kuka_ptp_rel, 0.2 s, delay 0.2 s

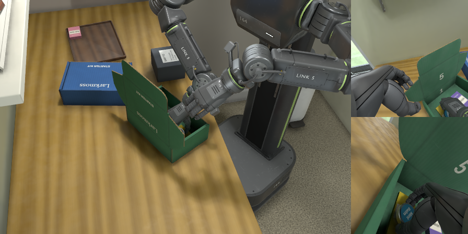R joints 96 -1 -124 88 59 -70 119, 532 49 24, 1 -1 -100, 96 -26 2, 44, tips 13 6 105, 18 62 106, 4 63 106, -11 56 102, -23 72 92. L joints 107 56 -96 104 91 -52 52, 558 153 265, -7 -42 -91, -99 14 0, 36, tips 12 -15 104, 18 -64 105, 4 -64 105, -10 -64 102, -23 -66 92. Torso joints 709. Base. Camera 1058 618 958, -45 -50 -74, -75 66 1

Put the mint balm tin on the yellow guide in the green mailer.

R: PTP_REL {A1 0.07, A2 0.06, A3 0.00, A4 0.15, A5 0.00, A6 -0.04, A7 0.06}
R: GRIP(65.4)
R: SET_thumb({thumb_x 0.0, thumb_y 1.1, thumb_z -0.5})
R: SET_index({index_x 0.0, index_y -3.5, index_z 0.7})
R: SET_middle({middle_x 0.0, middle_y 1.0, middle_z -1.0})
R: SET_ring({ring_x 0.0, ring_y 3.2, ring_z 0.0})
L: GRIP(36.0)
